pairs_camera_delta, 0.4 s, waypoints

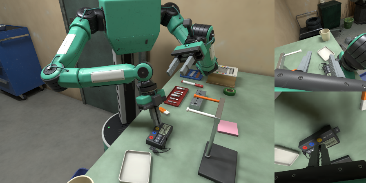R 80 121 677, 26 95 19, 81 -32 49, 6. L 132 -67 569, -54 74 -39, -62 -4 78, 45. Camera 512, -3 -86 -51

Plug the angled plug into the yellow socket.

R: position x=+0 y=+9 z=+5 grip=-6 | L: position x=+0 y=+0 z=+0
